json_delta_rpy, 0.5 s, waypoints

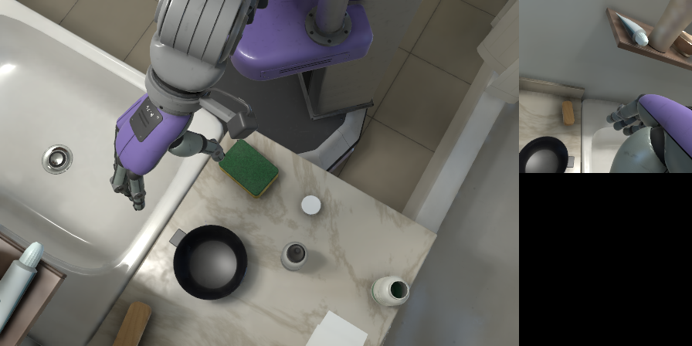R 268 476 302, -14 17 -97, 96 27 -9, 93, tips 15 -10 122, 21 103 119, 4 105 123, -13 105 119, -28 102 98. Camera 198 653 911, -5 -25 -97, -97 24 -1

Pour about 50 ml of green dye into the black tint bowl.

{"arm": {"position": {"x": -80.1, "y": 69.4, "z": -42.6}, "rotation": {"roll": 14.0, "pitch": 6.3, "yaw": 18.0}, "thumb": {"thumb_x": -0.1, "thumb_y": 0.0, "thumb_z": 0.0}}}
